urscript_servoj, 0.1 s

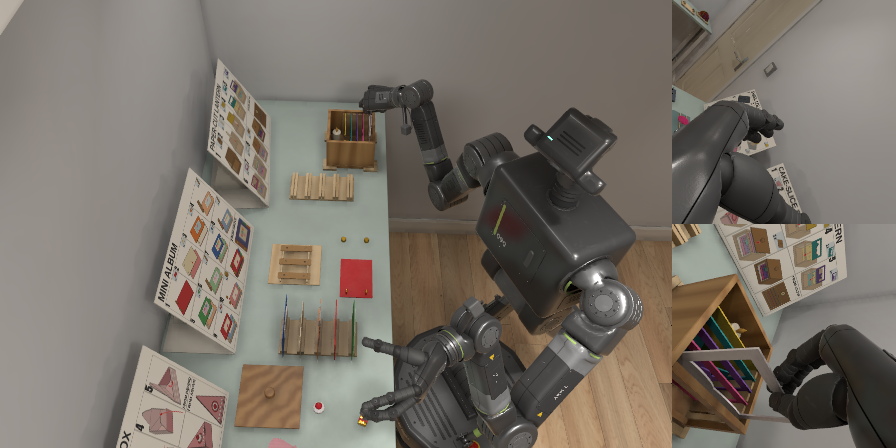R joints -5 22 89 120 26 -89 -59, 79 -712 197, -18 -58 -80, 90 -42 10, 0, tips 15 42 124, 24 53 125, 7 54 125, -10 43 56, -22 42 51. L joints 46 16 -19 129 -14 -85 114, 535 189 496, 90 -43 0, -43 -90 -5, 96, tips 15 12 123, 21 -106 124, 4 -106 125, -13 -107 122, -28 -104 102. Torso joints 337. Base. Camera 746 507 1393, -25 -56 -79, -92 40 1
servoj([-0.0850, 0.3903, 1.5485, 2.1013, 0.4609, -1.5524, -1.0292]) # right
rq_move(255) # right
set_thumb([0.015, 0.042, 0.124]) # right
set_index([0.024, 0.053, 0.125]) # right
set_middle([0.007, 0.054, 0.125]) # right
set_ring([-0.010, 0.043, 0.056]) # right
set_little([-0.022, 0.042, 0.051]) # right
servoj([0.8001, 0.2746, -0.3339, 2.2441, -0.2488, -1.4850, 1.9885]) # left
rq_move(0) # left
set_thumb([0.015, 0.012, 0.123]) # left
set_index([0.021, -0.106, 0.124]) # left
set_middle([0.004, -0.106, 0.125]) # left
set_ring([-0.013, -0.107, 0.122]) # left
set_little([-0.028, -0.104, 0.102]) # left
set_torso([0.337])
set_base([0.000, 0.000, 0.0000])

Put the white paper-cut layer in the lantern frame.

servoj([-0.0714, 0.3350, 1.5441, 2.0807, 0.4507, -1.4876, -1.0700]) # right
set_thumb([0.019, 0.063, 0.115]) # right
set_index([0.021, 0.042, 0.121]) # right
set_middle([0.006, 0.044, 0.120]) # right
set_ring([-0.011, 0.043, 0.056]) # right
servoj([0.7987, 0.2749, -0.3340, 2.2442, -0.2491, -1.4841, 1.9890]) # left
